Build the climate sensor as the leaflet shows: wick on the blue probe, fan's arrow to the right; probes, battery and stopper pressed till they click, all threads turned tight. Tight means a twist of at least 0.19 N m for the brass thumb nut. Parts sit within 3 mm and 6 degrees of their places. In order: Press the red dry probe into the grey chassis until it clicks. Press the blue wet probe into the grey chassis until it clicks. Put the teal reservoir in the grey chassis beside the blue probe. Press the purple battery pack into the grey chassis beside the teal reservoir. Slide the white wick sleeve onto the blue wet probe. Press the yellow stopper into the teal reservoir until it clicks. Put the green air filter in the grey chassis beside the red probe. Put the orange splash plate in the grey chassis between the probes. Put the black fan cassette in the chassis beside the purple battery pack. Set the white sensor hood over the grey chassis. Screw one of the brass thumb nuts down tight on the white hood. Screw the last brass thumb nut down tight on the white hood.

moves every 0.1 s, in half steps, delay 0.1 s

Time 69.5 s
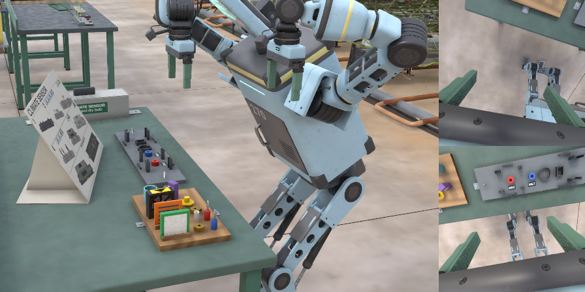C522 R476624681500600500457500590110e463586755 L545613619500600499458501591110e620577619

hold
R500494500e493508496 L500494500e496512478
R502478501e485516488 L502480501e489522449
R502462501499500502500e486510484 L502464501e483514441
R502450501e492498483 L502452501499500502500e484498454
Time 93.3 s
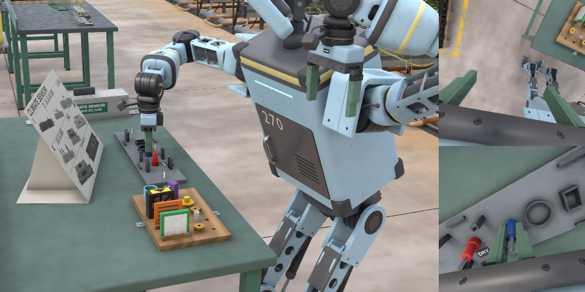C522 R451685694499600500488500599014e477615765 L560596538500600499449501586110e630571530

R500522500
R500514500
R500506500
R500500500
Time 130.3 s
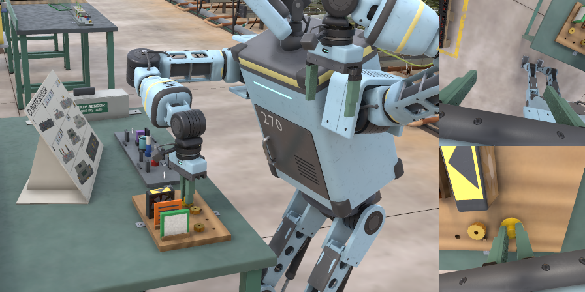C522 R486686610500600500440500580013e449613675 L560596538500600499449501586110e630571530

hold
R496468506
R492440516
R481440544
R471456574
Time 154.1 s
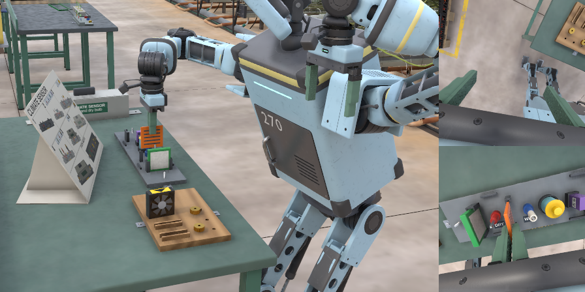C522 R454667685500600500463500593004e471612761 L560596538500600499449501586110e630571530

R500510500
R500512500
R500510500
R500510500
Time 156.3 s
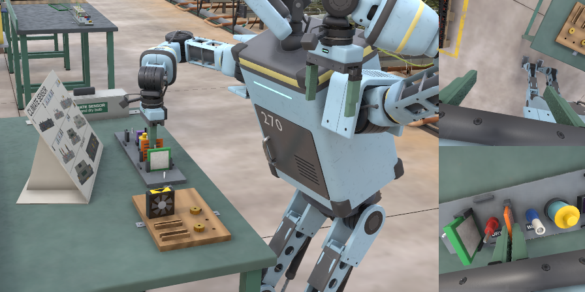C522 R454677685500600500463500593004e471614760 L560596538500600499449501586110e630571530

hold
hold
hold
hold
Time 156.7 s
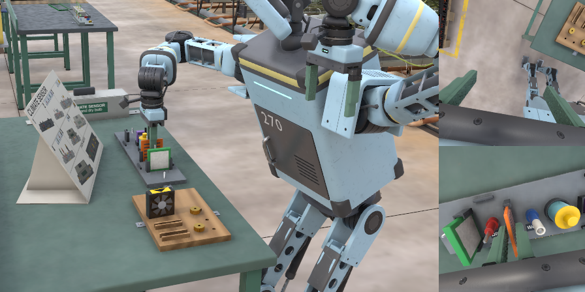C522 R454678685500600500463500593014e471615760 L560596538500600499449501586110e630571530

hold
hold
hold
R502470498
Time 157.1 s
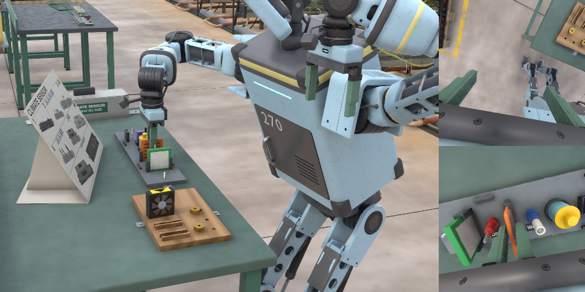C522 R454678685500600500463500593014e471615760 L560596538500600499449501586110e630571530

R504442488
R507448456e467478467
R513470422500498500500e441472431
R514484406
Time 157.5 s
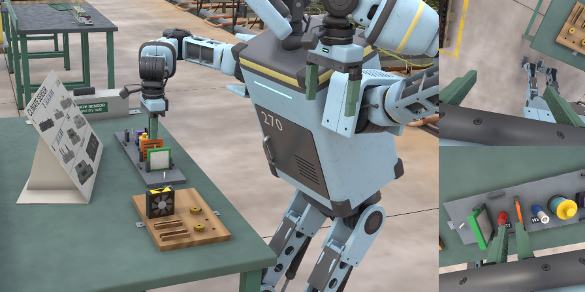C522 R456668678499600500462500593014e468612757 L560595538500600499449501586110e630571530

R514492404500498500524
R514494404
R516498404500498498500
R516498404500496498500e462486399
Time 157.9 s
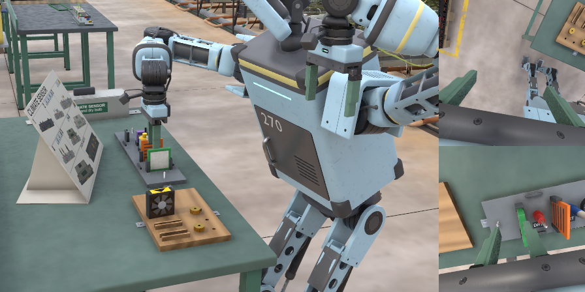C522 R459666657499600500461499592038e454607737 L560596538500600499449501586110e629572530

R516496404e470486400
R516496404498498502500e478490400
R516498404498496500500e486492398
R514496402
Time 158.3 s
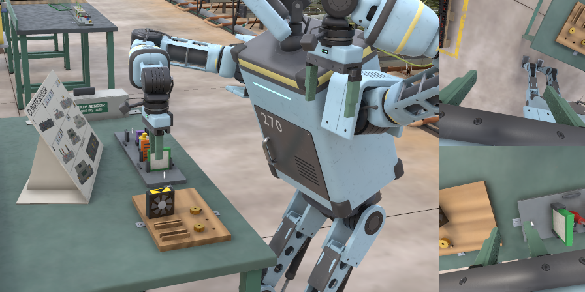C522 R463665636500600500459499591038e447605714 L560596538500600499449501586110e629572530

R514498404500498500500
R514498404
R516498406498496500500
R517500408
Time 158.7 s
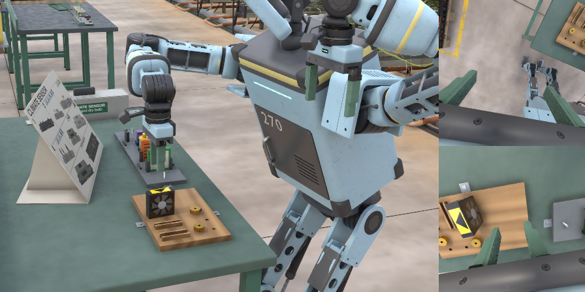C522 R466665614500600501457499590038e447604691 L560596538500600499449501586110e630571530

R515502412
R511510426500498502500
R509514444e519502446
R506510470
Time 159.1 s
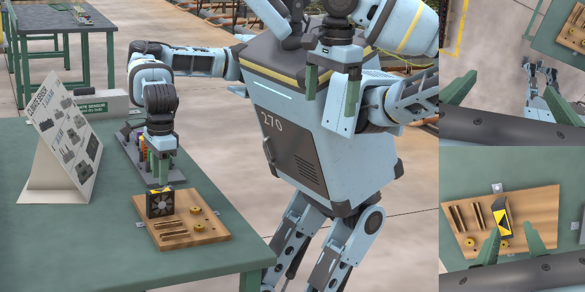C522 R469666596500600501456499590038e451606672 L560596538500600499449501586110e630571530

R500502492498500500500
hold
hold
R500520500
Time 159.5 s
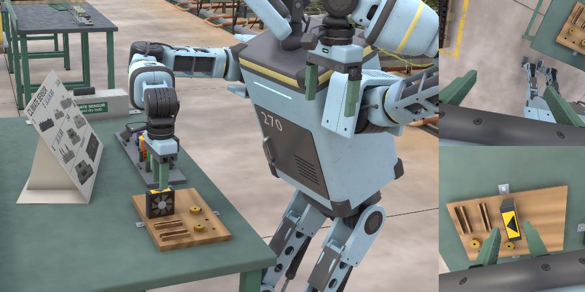C522 R470667594500600500456500590038e452606669 L560596538500600499449501586110e630571530

R500538500
R500542500500502500500
R500534500
R500520500
